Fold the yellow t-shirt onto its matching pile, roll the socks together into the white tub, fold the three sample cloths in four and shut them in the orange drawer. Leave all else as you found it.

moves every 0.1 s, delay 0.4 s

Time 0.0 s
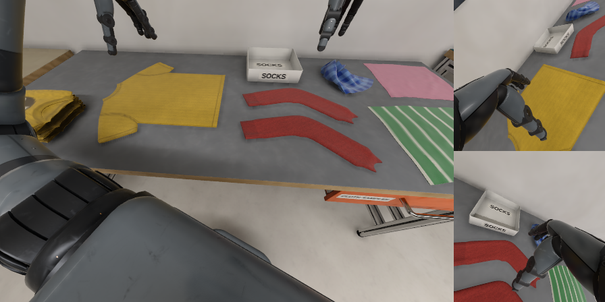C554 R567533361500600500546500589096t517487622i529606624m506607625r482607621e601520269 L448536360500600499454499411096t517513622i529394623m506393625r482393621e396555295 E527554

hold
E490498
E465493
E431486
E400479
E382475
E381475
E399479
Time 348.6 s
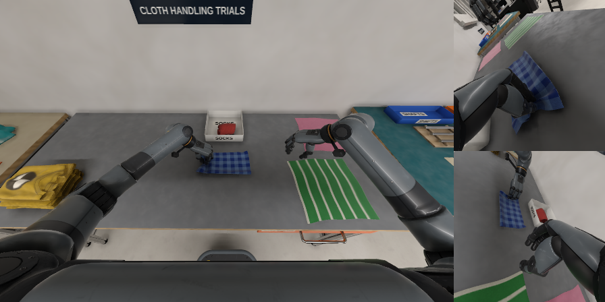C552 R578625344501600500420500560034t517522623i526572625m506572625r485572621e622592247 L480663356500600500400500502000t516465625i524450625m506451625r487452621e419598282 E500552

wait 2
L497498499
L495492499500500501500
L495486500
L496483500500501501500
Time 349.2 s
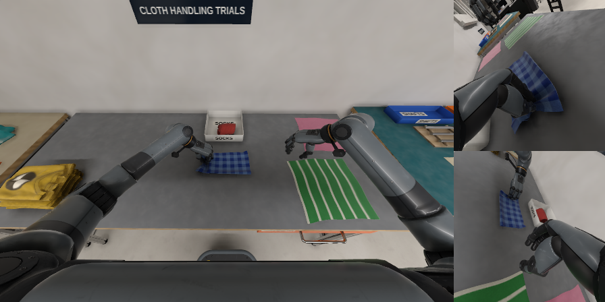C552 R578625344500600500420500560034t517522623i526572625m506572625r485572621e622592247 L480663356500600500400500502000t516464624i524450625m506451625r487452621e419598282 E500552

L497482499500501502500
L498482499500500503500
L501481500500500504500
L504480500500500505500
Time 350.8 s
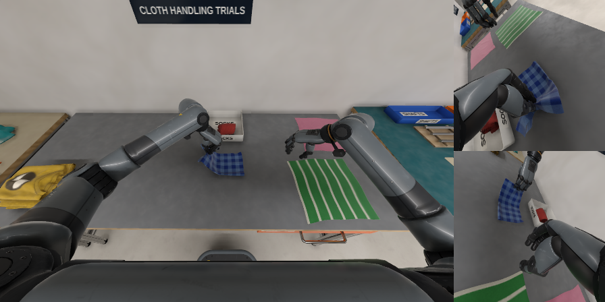C552 R578625344501600500420501560034t517522623i526572625m506572625r485572621e622592247 L488639355473596500404473503000t515463624i524450625m506451625r487452621e420589291 E500552

hold
hold
hold
hold
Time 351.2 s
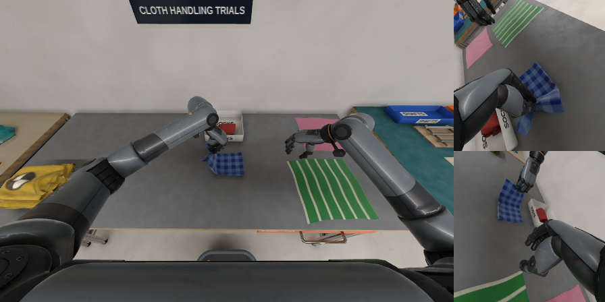C552 R578625344500600500420501560034t517522623i526572625m506572625r485572621e622592247 L492638355467595501406467502000t515463624i524450625m506451625r487452621e424588294 E500552

L505500499500500502500
L510500499500500505500
L514501500500500507500
L516502499500500507500
L517503499500500508500
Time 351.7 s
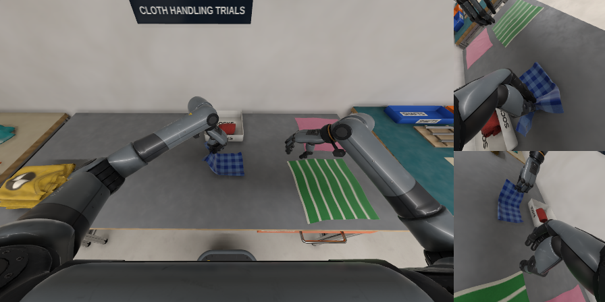C552 R578625344500600500420501560034t517522623i526572625m506572625r485572621e622592247 L492638355467594501406467502000t515463624i524450625m506451625r487452621e425588294 E500552

L518504499500500509500
L519505499501500509500
L519506499501500509500
L518508499500500509500
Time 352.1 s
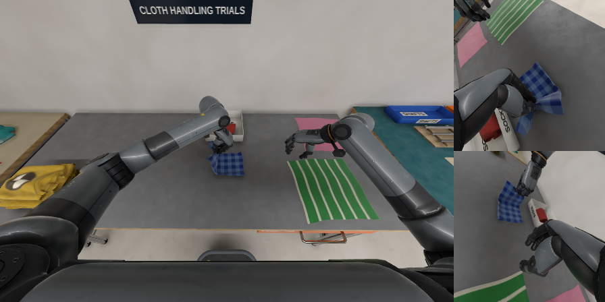C552 R578625344500600500420501560034t517522623i526572625m506572625r485572621e622592247 L498639355458591501409458503000t515463624i524450625m506451625r487452621e431586297 E500552

L518510499500500509500
L516512499501500508500
L515513500501500507500
L513513500500500506500
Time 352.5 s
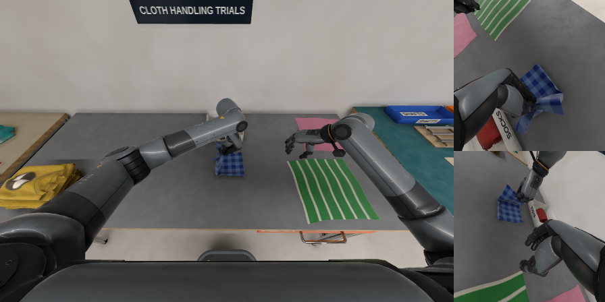C552 R578625344501600500420501560034t517522623i526572625m506572625r485572621e622592247 L505641355446584501416446502000t515463624i524451625m506451625r487452621e441585301 E500552

L511510500500500505500
L506506499
L502502499501501501500
L499500500
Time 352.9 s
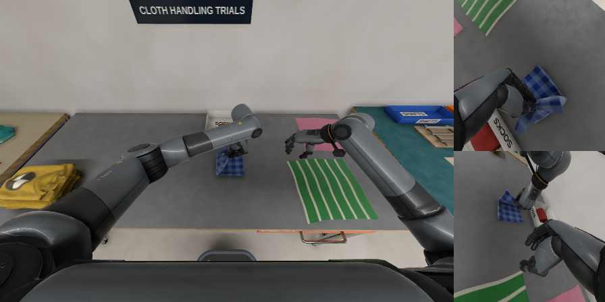C552 R578625344501600500420501560034t517522623i526572625m506572625r485572621e622592247 L512646354436577501423436502000t514463624i524451625m506451625r487452621e454583303 E500552

hold
hold
hold
hold
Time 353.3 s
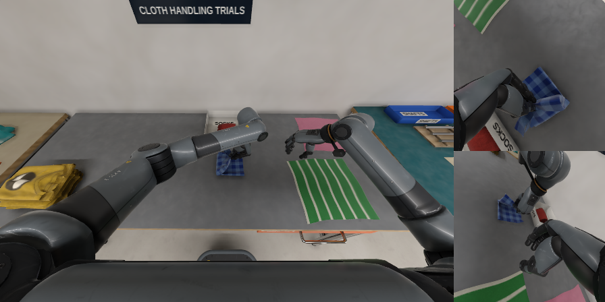C552 R578625344500600500420501560034t517522623i526572625m506572625r485572621e622592247 L514648354433574502426433502000t514463624i524451625m506451625r487452621e460583303 E500552

L503502500500499501500
L507505499500499503500
L511507499500500504500
L512509499500500505500
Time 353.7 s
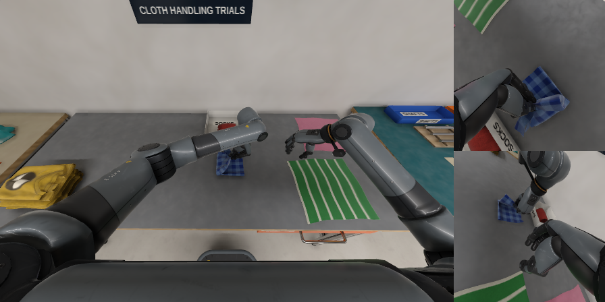C552 R578625344500600500420500560034t517522623i526572625m506572625r485572621e622592247 L514648354433574502426433502000t514463624i524451625m506451625r487452621e460583303 E500552

L512510499500500506500
L512511499500500505500e532491494
L510510499500500504500e531490493
L507507500501500504500e528493491
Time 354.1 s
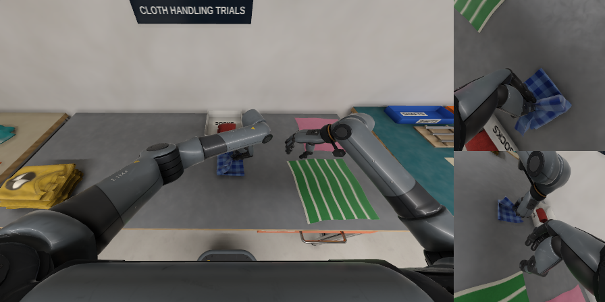C552 R578625344501600500420501560034t517522623i526572625m506572625r485572621e622592247 L517650354430571501429430502000t514463624i524451625m506451625r487452621e466582302 E500552

L504504500e517497494
Le505500499
hold
hold
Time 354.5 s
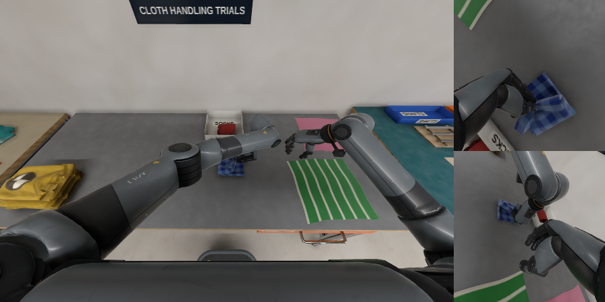C552 R578625344501600500420501560034t517522623i526572625m506572625r485572621e622592247 L521655354424565501435424502000t514463624i524451625m506451625r487452621e479579299 E500552

hold
hold
Lt508462481
L500500500500501500500t505475489i499510495m500504496r499494501
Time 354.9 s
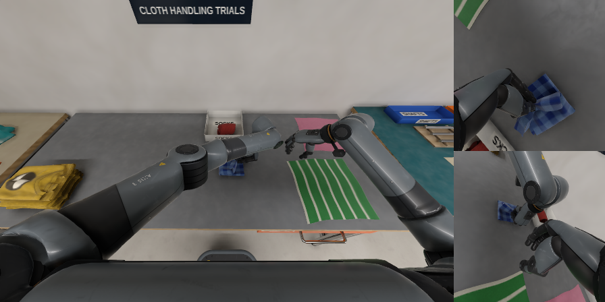C552 R578625344501600500420501560034t517522623i526572625m506572625r485572621e622592247 L522655354423564501436423501000t514463624i524451625m506451625r487452621e484578298 E500552

L500499500t503498498i501491501m500489499r499486501e499496503
Lt502513499i502481500m500482499r498483501e499494504
L501498500t502517501i502481500m500483500r499488500
L502498499t501515501i501486499m500488500r499491499
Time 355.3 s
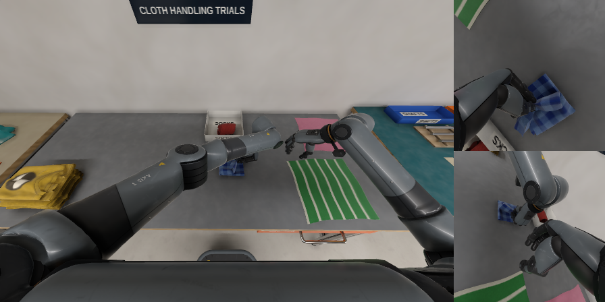C552 R578625344500600500420500560034t517522623i526572625m506572625r485572621e622592247 L522655354424564501436424501000t514463624i524450625m506450625r487452621e483578298 E500552

L503497499t500506500i500495499m500495500r499494499e500495502
L504496500t500501500m500499500e501492502
L505494500500500499500i500501500e501493503
L507494500500500498500e499493502
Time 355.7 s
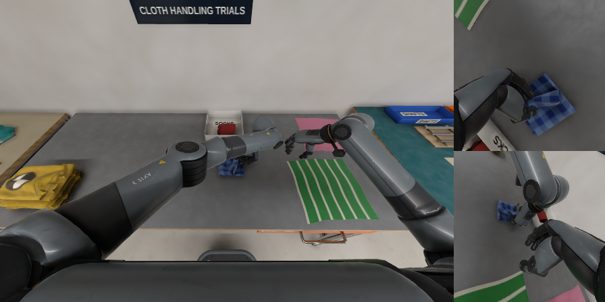C552 R578625344501600500420501560034t517522623i526572625m506572625r485572621e622592247 L522655354424564502436424502025t517474623i525432625m506432625r486435622e483576299 E500552

L507493500500500497500e496493503
L506492500500500496500e492494506
L506491500500500494500e487493509
L507491500500500493500e485491510
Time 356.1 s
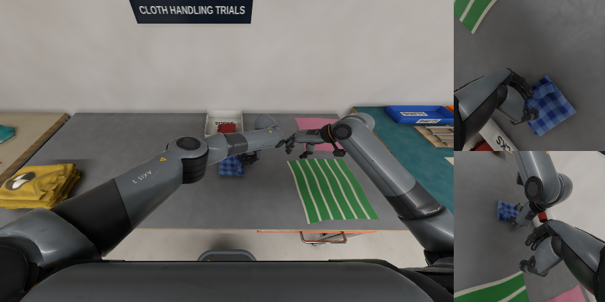C552 R578624344500600500420500560034t517522623i526572625m506572625r485572621e622592247 L524653354424565502435424502030t517477624i526430624m506430624r485430621e484574300 E500552

L507489500500500492500e484489511
L506489499499500492500
L503493499499500495500
L501498500
